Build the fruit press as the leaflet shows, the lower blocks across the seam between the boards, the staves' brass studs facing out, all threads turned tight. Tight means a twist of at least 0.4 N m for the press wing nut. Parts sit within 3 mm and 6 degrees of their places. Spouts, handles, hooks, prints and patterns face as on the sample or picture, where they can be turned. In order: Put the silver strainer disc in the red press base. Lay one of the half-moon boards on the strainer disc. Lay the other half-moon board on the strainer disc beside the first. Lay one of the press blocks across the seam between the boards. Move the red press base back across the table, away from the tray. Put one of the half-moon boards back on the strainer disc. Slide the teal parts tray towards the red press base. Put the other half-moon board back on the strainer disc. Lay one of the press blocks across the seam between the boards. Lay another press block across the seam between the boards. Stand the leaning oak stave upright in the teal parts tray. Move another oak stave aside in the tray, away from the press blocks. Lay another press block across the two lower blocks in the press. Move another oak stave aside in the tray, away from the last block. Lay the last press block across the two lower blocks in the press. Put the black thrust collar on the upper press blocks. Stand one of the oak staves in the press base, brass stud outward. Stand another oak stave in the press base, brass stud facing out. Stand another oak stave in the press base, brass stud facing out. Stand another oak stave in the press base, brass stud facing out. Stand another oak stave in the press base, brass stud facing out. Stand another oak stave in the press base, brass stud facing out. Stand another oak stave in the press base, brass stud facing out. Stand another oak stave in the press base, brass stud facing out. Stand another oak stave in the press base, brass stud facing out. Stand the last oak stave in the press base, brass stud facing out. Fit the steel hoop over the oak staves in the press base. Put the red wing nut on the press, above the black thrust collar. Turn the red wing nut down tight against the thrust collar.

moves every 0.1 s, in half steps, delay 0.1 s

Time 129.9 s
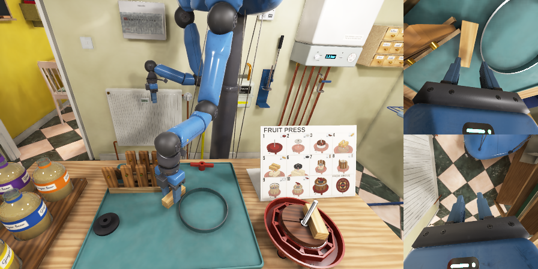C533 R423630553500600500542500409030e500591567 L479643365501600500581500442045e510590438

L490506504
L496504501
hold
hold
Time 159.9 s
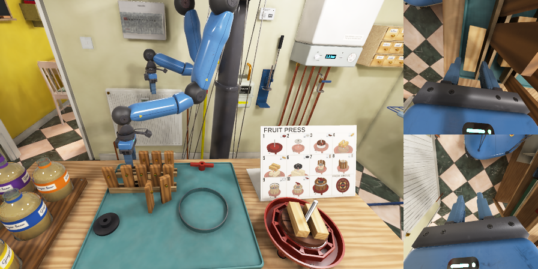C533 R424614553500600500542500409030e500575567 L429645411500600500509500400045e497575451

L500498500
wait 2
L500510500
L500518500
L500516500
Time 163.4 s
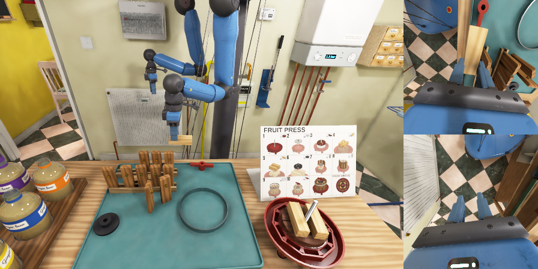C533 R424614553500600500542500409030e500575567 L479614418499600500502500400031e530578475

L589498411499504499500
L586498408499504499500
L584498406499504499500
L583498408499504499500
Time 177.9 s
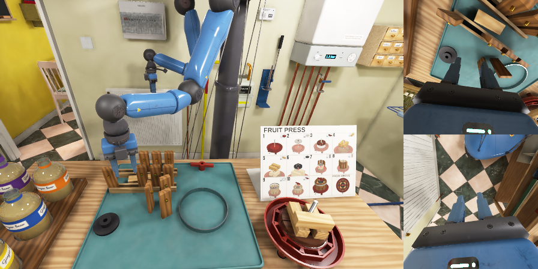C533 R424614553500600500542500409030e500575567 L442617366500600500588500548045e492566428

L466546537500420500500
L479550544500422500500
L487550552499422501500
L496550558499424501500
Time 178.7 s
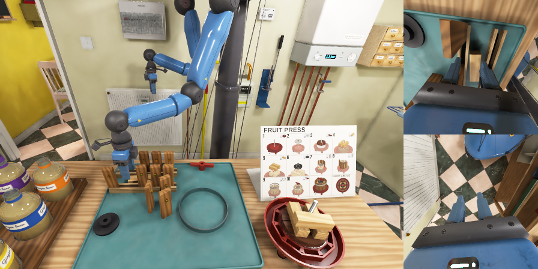C533 R424614553500600500542500409030e500575567 L435639387500600500495500600045e493571440

L501528510500482500500
L500514503500492500500
L501504501500496500500
hold
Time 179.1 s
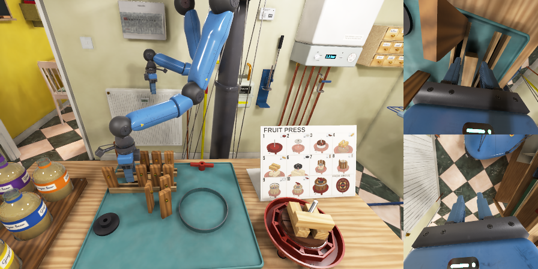C533 R424614553500600500542500409030e500575567 L435644389500600500481500598045e495572442

L500500500
L500500500
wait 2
L500510500
L500518500
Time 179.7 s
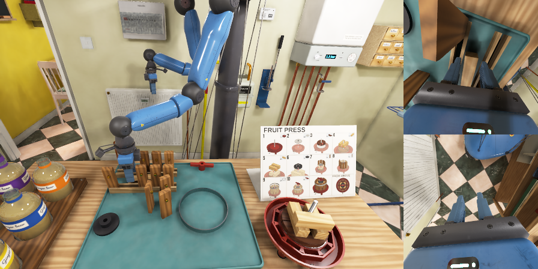C533 R424614553500600500542500409030e500575567 L436644390500600500481500598045e495572442

L500516500
L500510500
hold
L500500500
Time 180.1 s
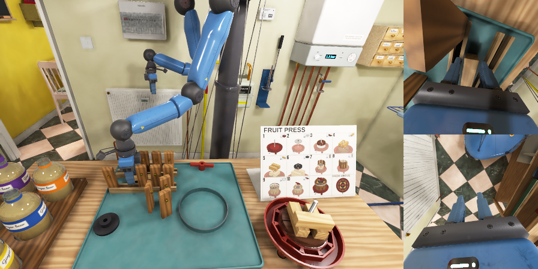C533 R424614553500600500542500409030e500575567 L436648390500600500481500598045e494571441

L500500500499500501460
L500500500500500500460
L500500500500500500460
L500498500500500500462
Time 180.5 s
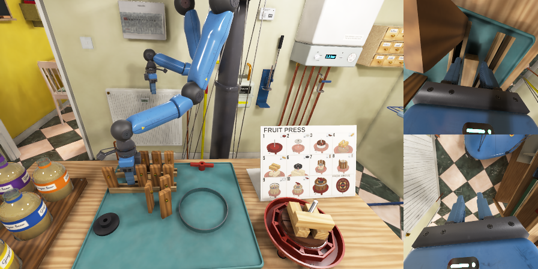C533 R424614553500600500542500409030e500575567 L436648390500600500481500598038e494572441

hold
L500500500
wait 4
L500484500
L500468500
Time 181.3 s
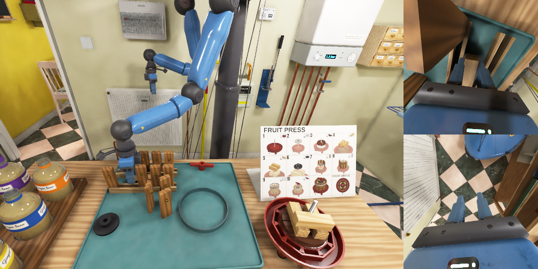C533 R424614553500600500542500409030e500575567 L436648390500600500481500598031e494572441

L499448501500502500500
L500430503
L506410503500504500500
L513398504
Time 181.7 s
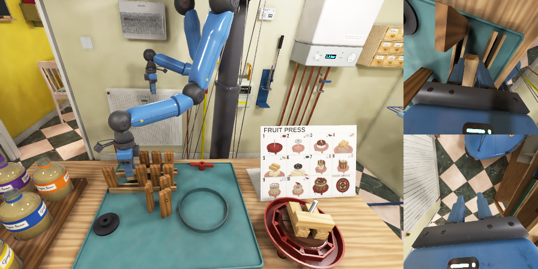C533 R424614553500600500542500409030e500575567 L435637390500600500482500598031e496572443

L528404506501504499500
L545420508501504499500
L567446510501504499500
L586470510501504499500
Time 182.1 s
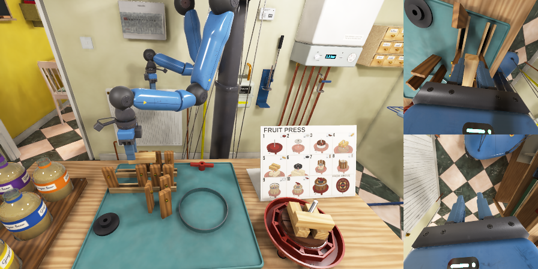C533 R423614553500600500542500409030e500575567 L441617391499600500485500599031e499574445

L605494508500506500500
L616510508500506500500
L622520505500506497500
L620526501500506497500
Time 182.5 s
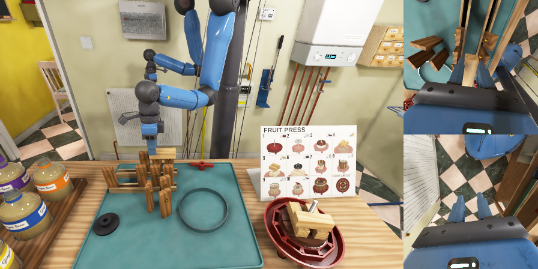C533 R424614553500600500542500409030e500575567 L463614393499600500489500599031e512578453

L617528492500506500500
L617524487500506500500
L619520480500506497500
L617514470500506497500
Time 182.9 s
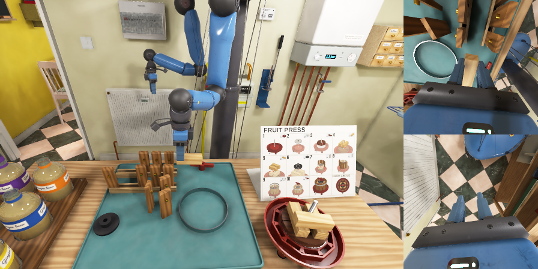C533 R424614553500600500542500409030e500575567 L489619393498600500494499600031e520579464

L616508463499506499500
L613502457499508499500
L612496450500508497500
L609492444500506497500
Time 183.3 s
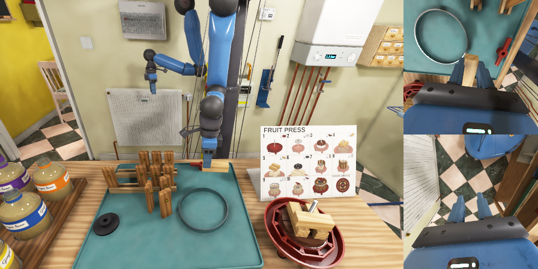C533 R424614553500600500542500409030e500575567 L514621386499600500499500600031e520579464

L607488440500506497500
L607486437499506499500
L607484435499506499500
L607482435500506497500
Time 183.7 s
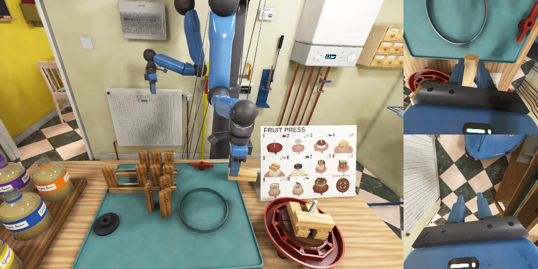C533 R424614553500600500542500409030e500575567 L537619374499600500503500600031e523577450

L604482435500506497500
L603484433499504499500
L599488435500504500500
L595492439500504500500
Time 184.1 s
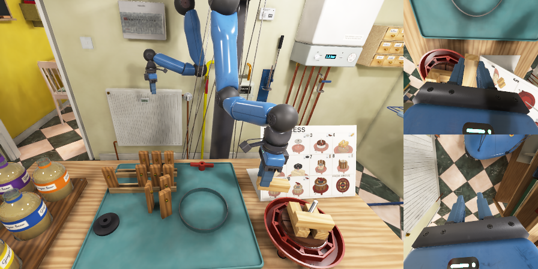C533 R424614553500600500542500409030e500575567 L560615360500600500507500600031e533572433

L580500447499504499500
L565508457
L538516473499502499500
L518518487
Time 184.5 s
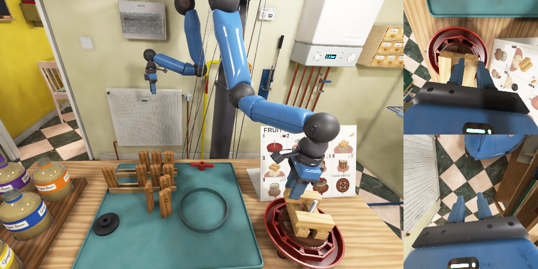C533 R424614553500600500542500409030e500575567 L578616349499600501510499599031e543564420

L506512494
hold
hold
L500500500
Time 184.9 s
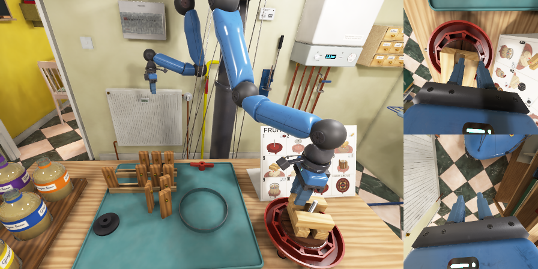C533 R424614553500600500542500409030e500575567 L580618347500600500511500599031e544562418

hold
hold
hold
L500506497
L499512496
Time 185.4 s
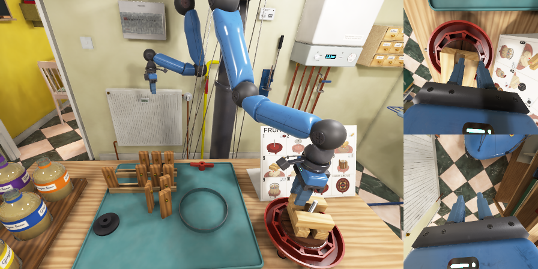C533 R424614553500600500542500409030e500575567 L580619347500600500511500599031e544562418

L499512496
L500510497500498500510
L500504500500498500507
L500500500500500500500
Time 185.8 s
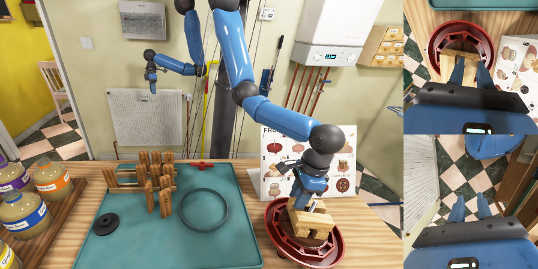C533 R424614553500600500542500409030e500575567 L580621346500600500510500600031e544562417

hold
hold
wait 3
L499490501
L493480501
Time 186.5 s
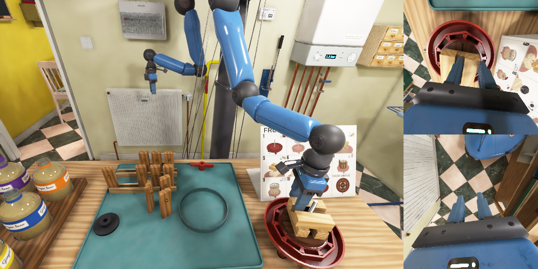C533 R424614553500600500542500409030e500575567 L580621346500600500510500599038e544562417

L475480500
L453484499500502500514
L429486497500506500500
L411486496500514497500
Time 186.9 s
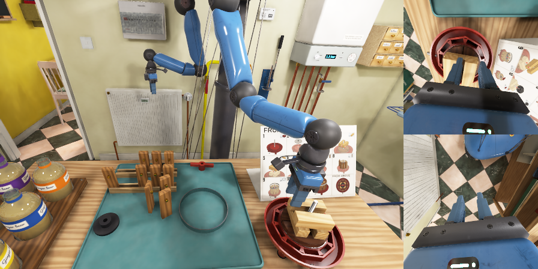C533 R424614553500600500542500409030e500575567 L575617346500600500511500599038e542563418

L397488496500528494500
L388490496499538493500
L384492495497546492500
L384494495494552492500
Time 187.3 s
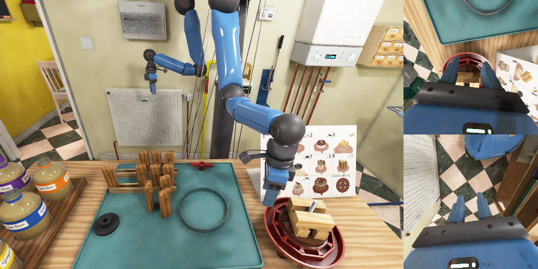C533 R424614553500600500542500409030e500575567 L553615345504600499529500596052e531567422

L384500495494556492500
L383506493494558492500
L384510492491560492500
L385514491490562493500
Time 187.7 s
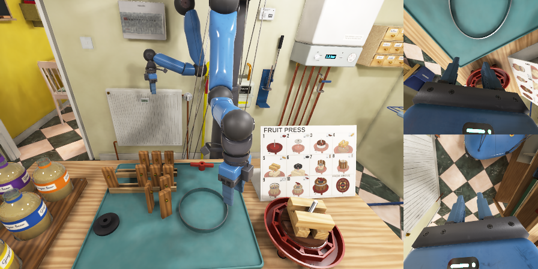C533 R424614553500600500542500409030e500575567 L527615343509599492566499575052e521570426

L385518493489564494500
L381522495487566496500
L380524496489566497500
L381526498487566499500
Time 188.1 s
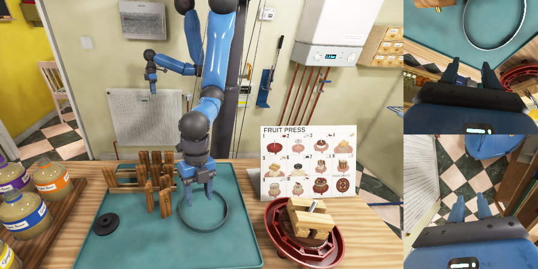C533 R424614553500600500542500409030e500575567 L501618341508598480594500535052e513572431

L381526500486566500500
L384526503487564501500
L383526505489562503500
L380526505489560506500
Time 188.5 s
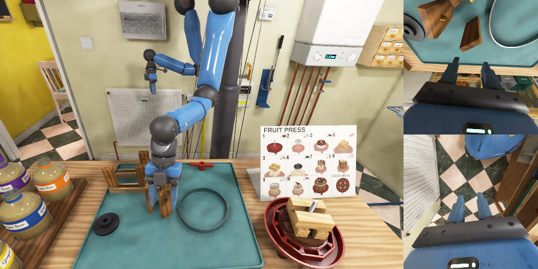C533 R424614553500600500542500409030e500575567 L475624341497595469599499486052e508572433

L381530506490558507500
L383532508490556507500
L388538507492550509500
L397542505493544507500
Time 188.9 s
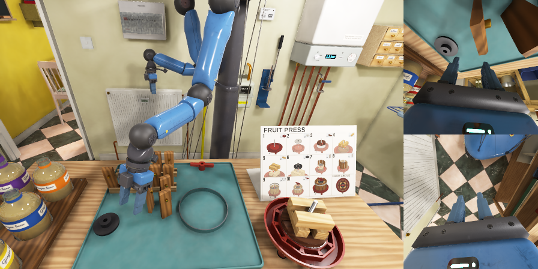C533 R424614553500600500542500409030e500575567 L449631342479592467583499444052e501570431

L418546503494534506500
L442544502497524506500
L469534500499516504500
L487524499500508503500
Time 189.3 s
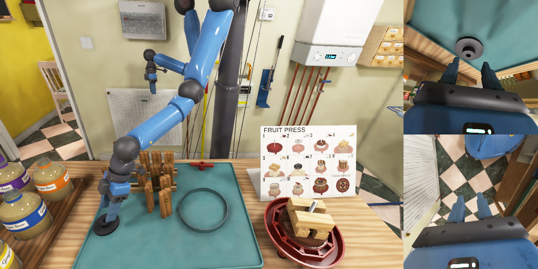C533 R423614553500600500542500409030e500575567 L430641343467590471565499424052e492564423

L497514500500504503500
hold
L503500500500500500500
L500500500
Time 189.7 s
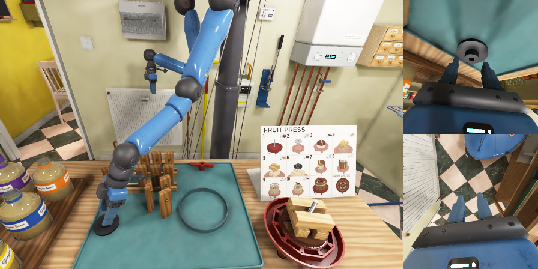C533 R424614553500600500542500409030e500575567 L428645343464589472561500421052e491562421

hold
hold
hold
L500514500
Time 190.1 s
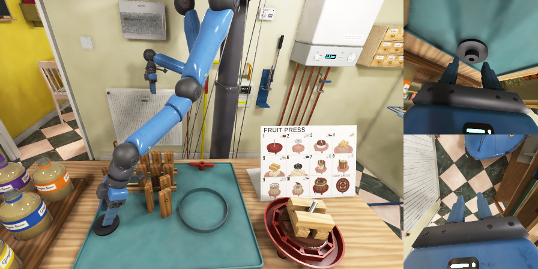C533 R424614553500600500542500409030e500575567 L428645343464589472562500421052e491562421

L500526500
L500526500
L500520500
L500510500
